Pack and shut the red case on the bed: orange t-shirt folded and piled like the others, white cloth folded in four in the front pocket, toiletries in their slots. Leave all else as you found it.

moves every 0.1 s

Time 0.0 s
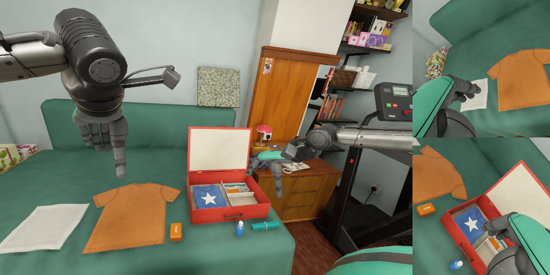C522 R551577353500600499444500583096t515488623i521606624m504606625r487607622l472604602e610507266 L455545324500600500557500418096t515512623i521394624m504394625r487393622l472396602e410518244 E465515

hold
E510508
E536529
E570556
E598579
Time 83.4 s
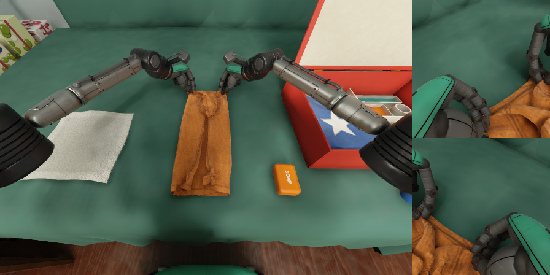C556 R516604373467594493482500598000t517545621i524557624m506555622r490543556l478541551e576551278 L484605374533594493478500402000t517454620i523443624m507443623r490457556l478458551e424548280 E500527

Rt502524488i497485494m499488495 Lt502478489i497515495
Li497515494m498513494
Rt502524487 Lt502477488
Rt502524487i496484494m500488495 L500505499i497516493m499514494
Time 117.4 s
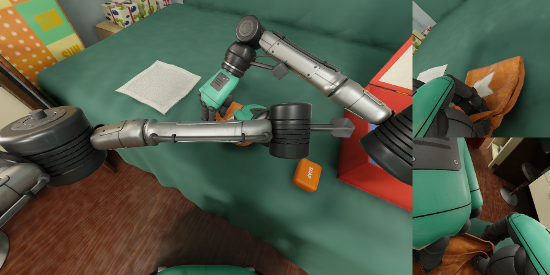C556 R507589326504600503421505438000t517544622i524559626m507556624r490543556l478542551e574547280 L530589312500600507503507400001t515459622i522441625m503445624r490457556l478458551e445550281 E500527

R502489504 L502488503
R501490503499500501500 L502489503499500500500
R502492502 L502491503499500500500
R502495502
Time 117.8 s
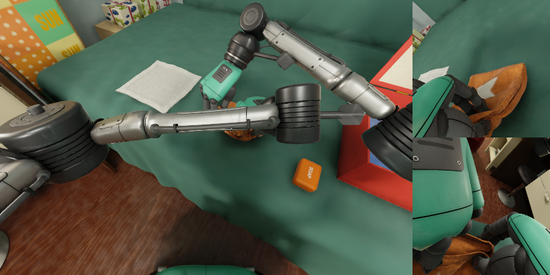C556 R508585328503600502421503438000t517544622i525559626m507556624r490543556l478542551e574545280 L531584313499600505503505400001t515459622i522441625m503445624r490457556l478458551e446548282 E500527

hold
L500500499
hold
hold
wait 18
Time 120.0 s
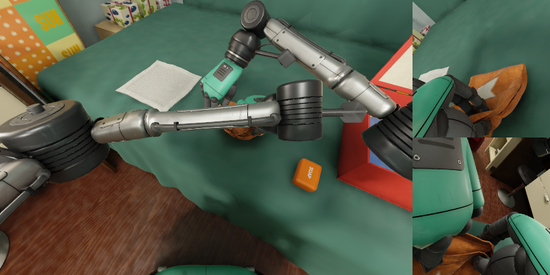C556 R508584328503600502421503438000t517544622i525559626m507556624r490543556l478542551e573545280 L531584313499600505503505400001t515459622i522441625m503445624r490457556l478458551e446548282 E500527

R500495501 L501495502499500500500
R501490502 L503490504
R502487502500501501500 L504488506499500500500
R502487502 L504488506499500500500
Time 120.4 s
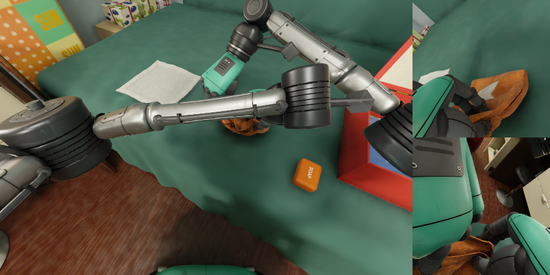C556 R509581329502600502421503439000t517544622i525559626m507556624r490543556l478542551e573543281 L532581315499600503503503400001t515459622i522441625m503445624r490457556l478458551e448547282 E500527

R502487503499501501500 L504487506499501500500
R502487504e499491503 L504487506499501499500
R502487504e499490503 L504487506e504491502
R502487504500500501500 L503487506499500500500
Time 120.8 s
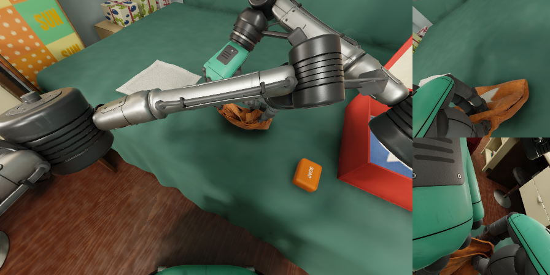C556 R510575331501600501420501439000t517544622i525559626m507556624r490543556l478542551e573540281 L534575318500600502502502400001t515459622i522441625m503445624r490457556l478458551e450544283 E500527

R502486504500501501500 L503485506499501500500
R503486505 L504486505
R503485505500501500500 L504485506
R503485505 L504485506
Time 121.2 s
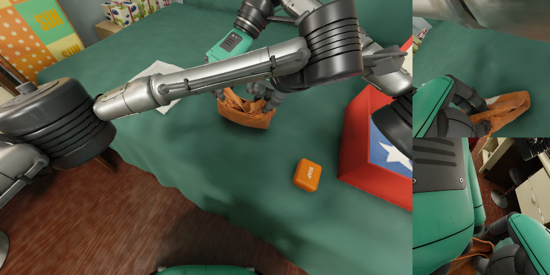C556 R511569333500600500420501441000t517544622i525559626m507556624r490543556l478542551e572537282 L535569320500600501501501400001t515459622i522441625m503445624r490457556l478458551e452540284 E500527

R503485506500501500500 L503485506499501500500e503484503
R503485506 L503485505e501478503
R503484507500501500500 L503484506e501476503
R504483508 L504483505e502476502
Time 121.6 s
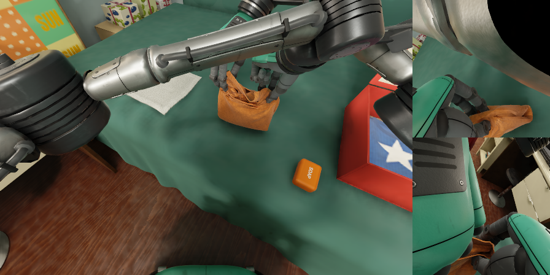C556 R512563336500600500419500442000t517544622i525559626m507556624r490543556l478542551e570533283 L537563323500600500500500400001t515459622i522441625m503445624r490457556l478458551e453533285 E500527

R504484509500501500500 L504484506500501500500e502476502
R505483509 L504483506e502476501
R505484509500501500500 L503484506e500477499
R504484508500502500500 L502483505e502478499
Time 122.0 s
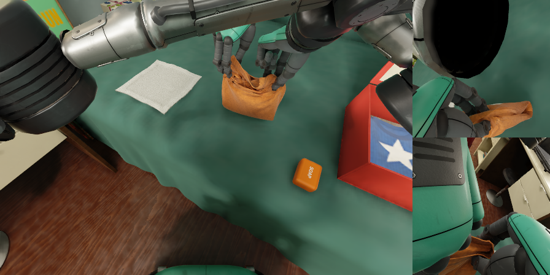C556 R514556340500600500418500443000t517544622i525559626m507556624r490543556l478542551e567528284 L538557326500600500499500400001t515459622i522441625m503445624r490457556l478458551e454523285 E500527

R503485507 L501485504500501500500e499482498
R502489505500502500500 L500488503500502500500e499487499
R501489504500504500500 L498489501500503499500e496488500
R500492502500506500500 L496492497500504499500e490490500
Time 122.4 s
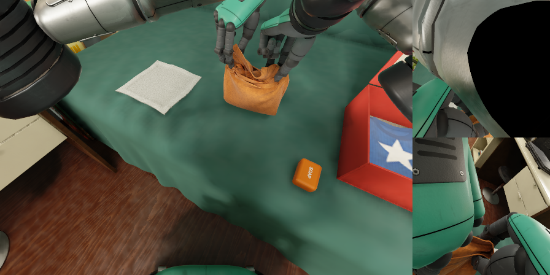C556 R515552342500600500416500446000t517544622i525559626m507556624r490543556l478542551e564525285 L538552327500600500497500400001t515459622i522441625m503445624r490457556l478458551e453516285 E500527

R500493503501508500500 L493493494500506500500
R499493502501511500500 L490493490500509500500
R499495501500513500500 L487495488500510500500
R499494501500514500500 L486495489500510500500
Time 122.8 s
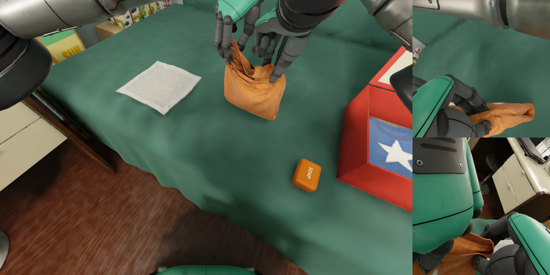C556 R515550343500600500409500459000t517544622i525559626m507556624r490543556l478542551e568525284 L534550323500600500485500401001t515459622i522441625m503445624r490457556l478458551e446515285 E500527

R499494500500513500500 L486495490500510500500
R500494499500512500500 L487494490500510500500
R500494499500512500500 L487494491500509500500
R501494500500512500500 L487494492500509500500
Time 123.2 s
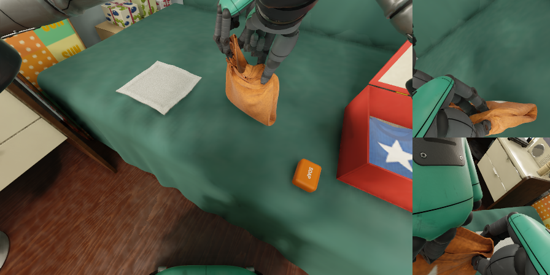C556 R515548343500600500403500476000t517544622i525559625m507556624r490543556l478542551e574527283 L528548319500600500472500404001t516459622i522441625m503445624r490457556l478458551e437516285 E500527

R501494500500512501500 L487494493500509500500e483506499
R501494499500512501500e514499497 L487494493499509500500
R501494498500512500500 L486494493499509501500
R501493498500511500500 L487493494500508500500
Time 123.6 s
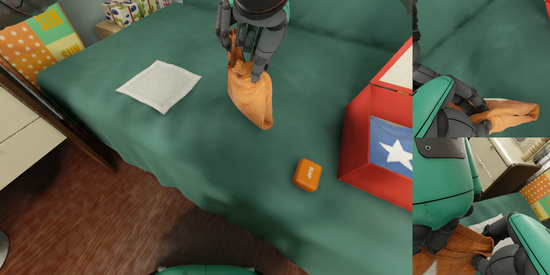C556 R515545343500600500400500494000t517544622i525558625m507556624r490543556l478542551e579526281 L523545316500600500459500409001t516459622i522441625m503445624r490457556l478458551e430517284 E500527

R500496498500507500500 L492496495500505500500
hold
hold
hold
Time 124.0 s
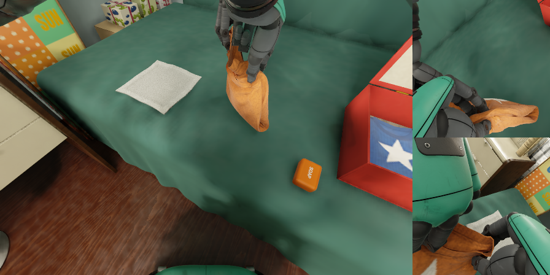C556 R515544342500600500400500500000t517544622i525558625m507556624r490543556l478542551e581527281 L521544315500600500455500411001t516459622i522441625m503445624r490457556l478458551e427518284 E500527

hold
hold
R501497498500505500500 L494497497500504500500
R501494497500510500500 L489495495500508500500
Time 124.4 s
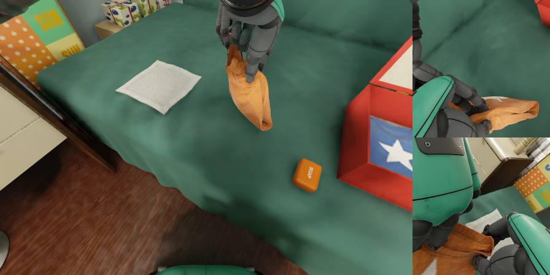C556 R516544342500600500400500505000t516544622i525558625m507556624r490543556l478542551e582527280 L519544315500600500452500412001t516459622i522441625m503445624r490457556l478458551e426518283 E500527

R501493496500512500500 L486494495500509500500
R501493496500512500500 L486494495500509500500
R502494496500512500500 L486494496500509500500
R502494495500512500500 L486494496500510500500
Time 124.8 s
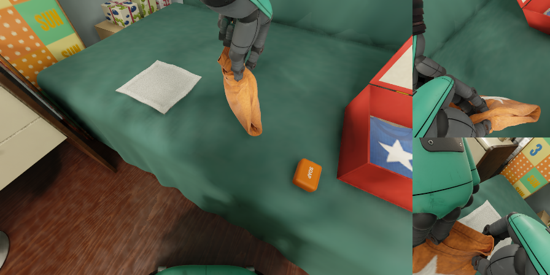C556 R516541340500600500402500522000t516544622i525558625m507556624r490543556l478542551e586527278 L514541313500600500440500420001t516459622i522441625m503445624r490457556l478458551e419519281 E500527

R501494495500512500500 L486494497500509500500
R501494494500511500500 L486494497500509500500
R501494494500511500500 L487494497500509500500
R502494493500512500500 L487494498499509500500
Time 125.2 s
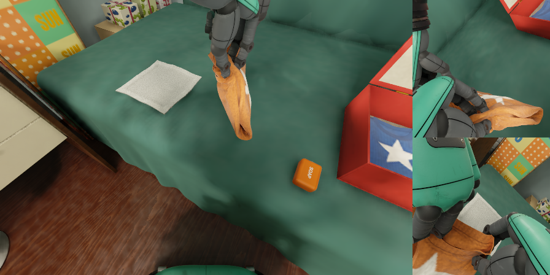C556 R516539338500600500407500538000t516544622i525558625m507556624r490543556l478542551e590526276 L508539312500600500430500428000t516459622i522441625m503445624r490457556l478458551e413521279 E500527

R501494493500512500500 L487494499499509500500
R501494493500511500500 L487494499500509500500
R501494493500511500500e508493495 L487494499500508500500e488499494
R501494493500511500500 L488494499500508500500
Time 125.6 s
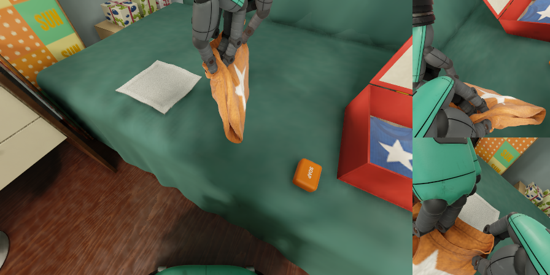C556 R517537335500600500415500553000t516544622i525558625m507556624r490543556l478542551e594525274 L503537312500600500422500438000t517459622i522441625m503445624r490457556l478458551e408521277 E500527

R500493492500511500500 L488494500500508500500
R500494492500511500500 L488495500500509500500
R500494491500511500500 L489495501500509500500
R500495491500511500500 L490495501500508500500
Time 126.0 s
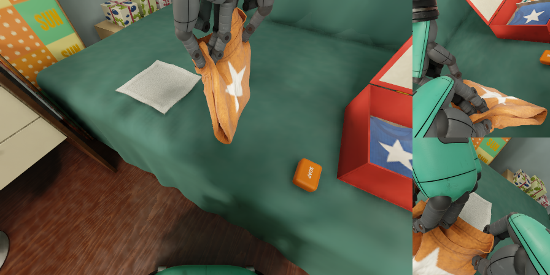C556 R517535332500600500425500566000t516544622i525558625m507556624r490543556l478542551e597523272 L498535312500600500414500448000t517458622i522441625m503445624r490457556l478458551e405522275 E500527

R499495491500510500500 L490494501500508500500
R499495491500510500500 L490494501499508500500
R499494491499510499500 L490495501499507501500
R499494491499510499500 L491495501500507501500
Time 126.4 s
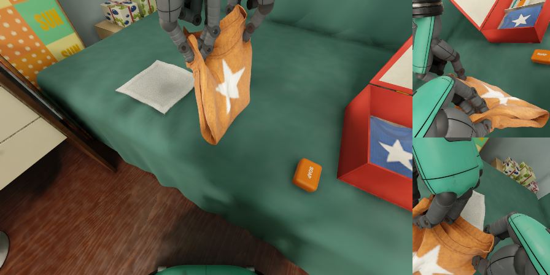C556 R516533328500600500436500576000t516544622i525558625m507556624r490543556l478542551e598521271 L494533313500600500409500458000t517458622i522441625m503445624r490457556l478458551e403523274 E500527

R498495492500510500500 L491495502500507500500
R498496491500509500500 L491495502500508500500
R498495491500509500500 L492495502500507500500
R498495491500509500500 L493495502500507500500
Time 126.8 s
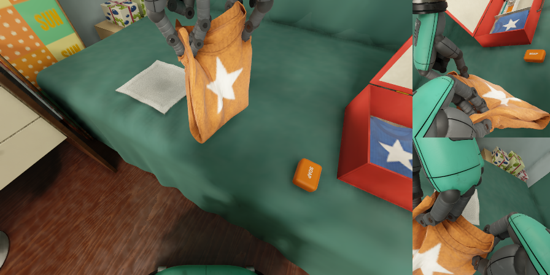C556 R515531325500600500447500585000t516544622i525558625m507556624r490543556l478542551e598519271 L490531314500600500405500468000t517458622i522441625m503445624r490457556l478458551e403523273 E500527

R498495491500509500500 L493495502500507500500
R498495492500509500500 L494495502500507500500
R497495492500508500500 L494496502500506500500
R497496492500508499500e497491501 L494496502500506500500
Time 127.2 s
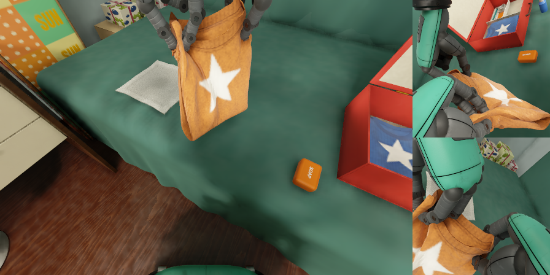C556 R515529322500600500457500590000t516544622i525558625m507556624r490543556l478542551e597517271 L488529315500600500403500477000t517458622i522441625m503445624r490457556l478458551e403524274 E500527

R497496492500508499500 L495496502500506500500
R497496492500508500500 L495496502500505500500
R497497492500507500500 L495496501500505501500
R497496493500507500500 L495496502500505500500
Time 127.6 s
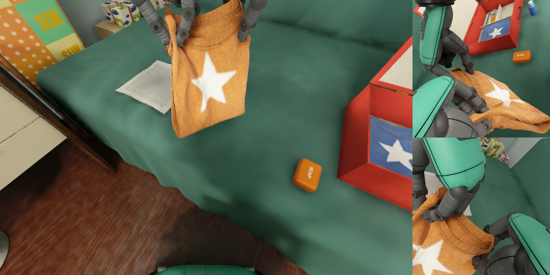C556 R513528318500600500468500595000t516544622i525558625m507556624r490543556l478542551e596515272 L486528316500600500401500486000t517458622i522441625m503445624r490457556l478458551e404524274 E500527

R497496493500506500500 L496496502500505500500e501496500
R497496493499506500500 L496497502500505500500
L498497500
L499499500
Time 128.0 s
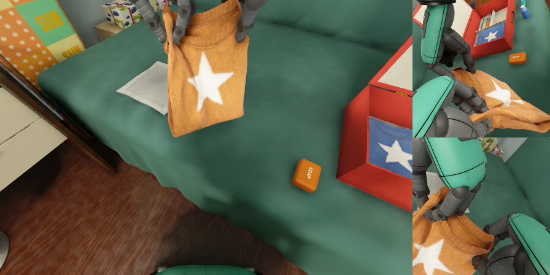C556 R512527317500600500475500597000t516544622i525558625m507556624r490543556l478542551e594513273 L485527317500600500400500492000t517458622i522441625m503445624r490457556l478458551e404523275 E500527

hold
hold
hold
hold
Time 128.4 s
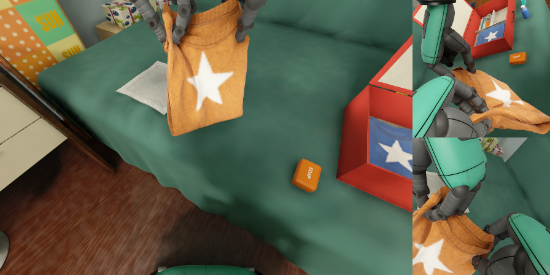C556 R512527317500600500475500597000t516544622i525558625m507556624r490543556l478542551e594513273 L485527317500600500400500491000t517458622i522441625m503445624r490457556l478458551e404523275 E500527

hold
hold
hold
hold
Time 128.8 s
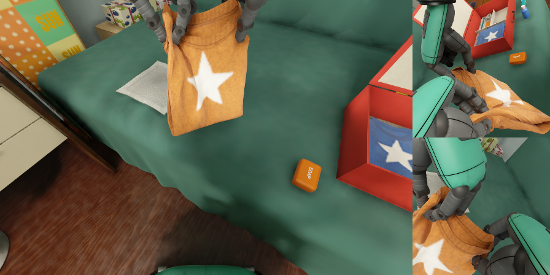C556 R512527317500600500474500597000t516544622i525558625m507556624r490543556l478542551e594513273 L485527317500600500400500491000t517458622i522441625m503445624r490457556l478458551e404523275 E500527

hold
hold
hold
hold
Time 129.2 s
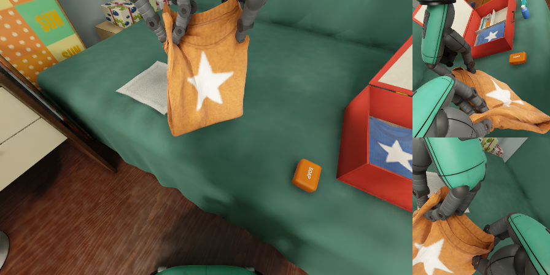C556 R512527317500600500474500597000t516544622i525558625m507556624r490543556l478542551e594513273 L485527317500600500400500491000t517458622i522441625m503445624r490457556l478458551e404523275 E500527

hold
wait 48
B500499498
B500495490
B499488477
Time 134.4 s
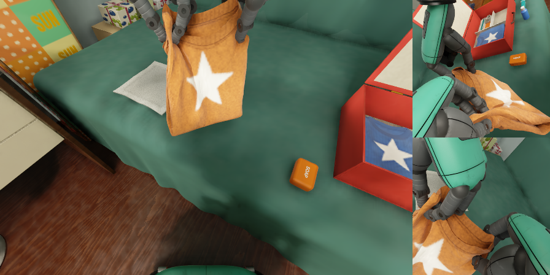C556 R512527317500600500474500597000t516544622i525558625m507556624r490543556l478542551e595513273 L485527317500600500400500491000t517458622i522441625m503445624r490457556l478458551e405523275 E500527

B499479462
B498472448
B497466438
B496462430
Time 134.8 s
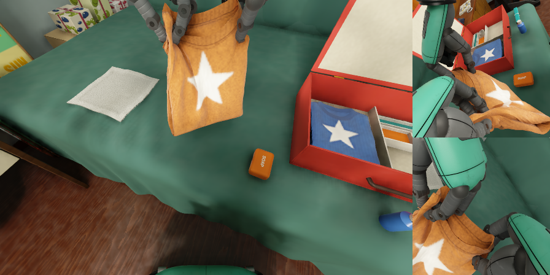C556 R512527317500600499475501597000t516544622i525558625m507556624r490543556l478542551e594513272 L485527317500600500400500491000t517458622i522441625m503445624r490457556l478458551e405523274 E500527

B496460426
B496460425
B496461428
B496464433
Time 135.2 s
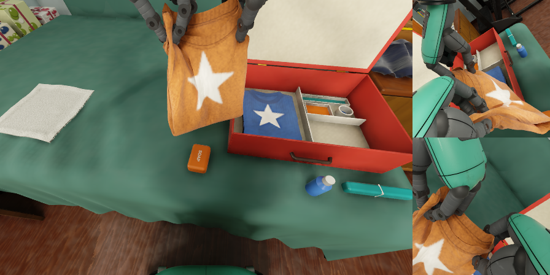C556 R512527317500600500475500597000t516544622i525558625m507556624r490543556l478542551e594513272 L485527317500600500400500491000t517458622i522441625m503445624r490457556l478458551e404523274 E500527

B497469442
B498475453
B499482466
B499490481
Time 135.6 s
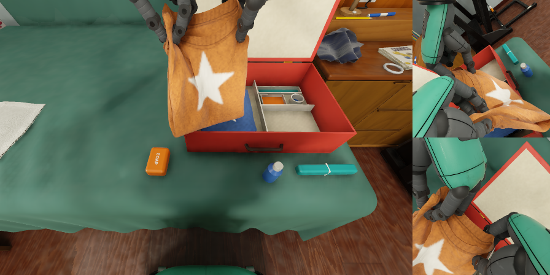C556 R512527317499600500474500597000t516544622i525558625m507556624r490543556l478542551e594513273 L485527317500600500400500491000t518458622i522441625m503445624r490457556l478458551e404523275 E500527

B502493494
B508486500
B515472501
B520460500
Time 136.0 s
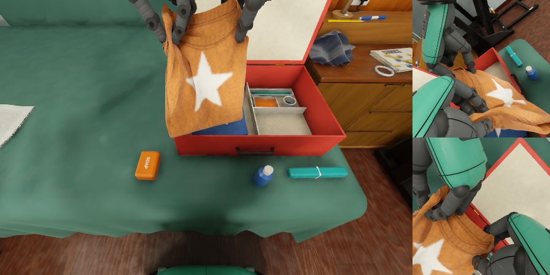C556 R512527317501600500474500597000t516544622i525558625m507556624r490543556l478542551e593513272 L485527317501600500400501491000t518458622i522441625m503445624r490457556l478458551e403523274 E500527

B521458500
B517465500
B510480500
hold
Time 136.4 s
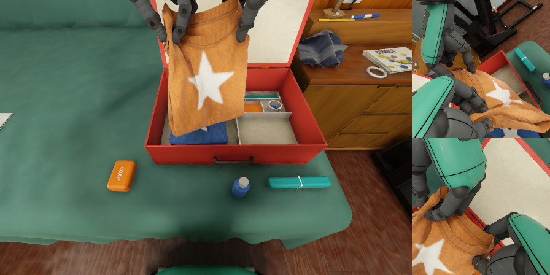C556 R512527316499600499475500597000t516544622i525558625m507556624r490543556l478542551e593513272 L485527317500600499400499492000t518458622i522441625m503445624r490457556l478458551e404523274 E500527

hold
hold
hold
hold
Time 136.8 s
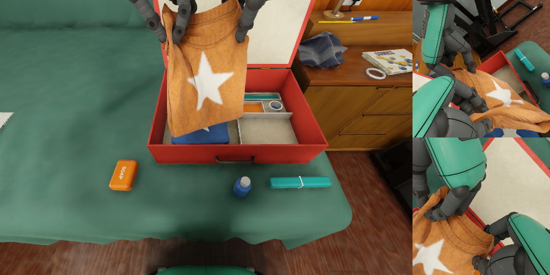C556 R512527317500600500474500597000t516544622i525558625m507556624r490543556l478542551e594513273 L485527317500600500400500491000t518458622i522441625m503445624r490457556l478458551e404523274 E500527

hold
hold
hold
hold
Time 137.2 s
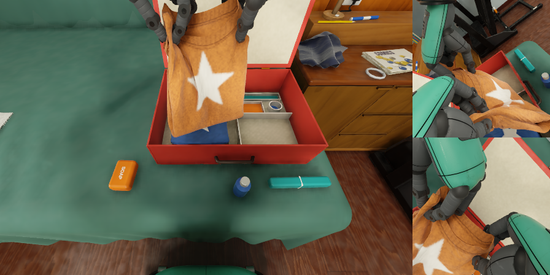C556 R512527317500600500474500597000t516544622i525558625m507556624r490543556l478542551e594513273 L485527317500600500400500491000t518458622i522441625m503445624r490457556l478458551e404523275 E500527

hold
hold
hold
hold
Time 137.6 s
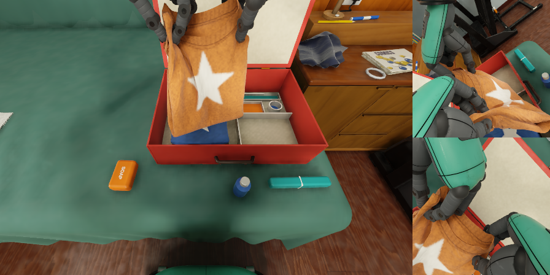C556 R512527317500600500474500597000t516544622i525558625m507556624r490543556l478542551e594513273 L485527317500600500400500491000t518458622i522441625m503445624r490457556l478458551e404523275 E500527

hold
hold
hold
hold
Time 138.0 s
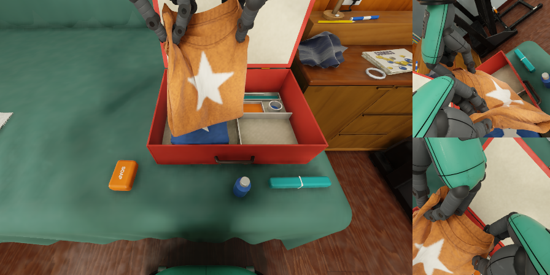C556 R512527317500600500474500597000t516544622i525558625m507556624r490543556l478542551e594513273 L485527317500600500400500491000t518458622i522441625m503445624r490457556l478458551e404523275 E500527

hold
R498502503500501500500 L499501503500502500500
R496505507500503500500 L497503506500504500500
R495508509500504500500 L496505508500505500500
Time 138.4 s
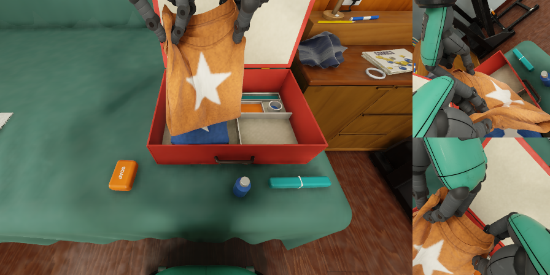C556 R511529319500600500477500597000t516544622i525558625m507556624r490543556l478542551e593513273 L484528318500600500400500495000t518458622i522441625m503445624r490457556l478458551e405523275 E500527

R495509510500504500500 L496506508500505500500
R495510510500504500500m498486492 L497507508500505500500
R495511509501504500500 L497509509500506500500
R495512508501504500500 L496510508500506500500
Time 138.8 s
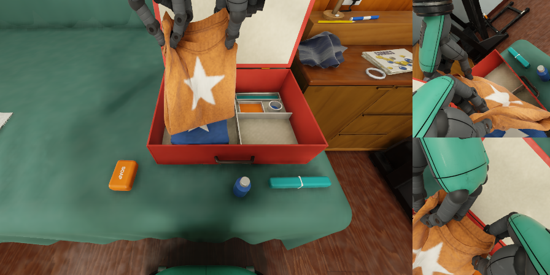C556 R509533323500600500483500598000t516544622i525558625m508556624r490543556l478542551e591515275 L483532322500600500400500503000t518458622i522441625m503446623r490457556l478458551e407525276 E500527

R496513507500504500500 L496511507500507500500
R497513504500504500500 L497512505501507500500
R497514502500504500500 L498513504501506500500
R498515501501503500500 L498514503500506500500
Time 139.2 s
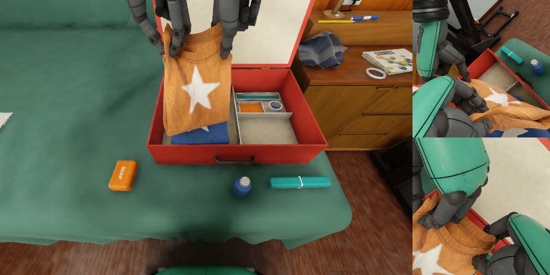C556 R507539325500600500488500599000t516544622i525558625m509556624r490543556l478542551e589517277 L481537324500600500401500513000t518458622i522441625m503446623r490457556l478458551e408527277 E500527

R498515501501503500500 L498515502500506500500
R499515501500503500500 L498517501500506500500
R498515500500503500500 L498517501500505500500
R499515500500503500500e500503500 L498518501500505500500
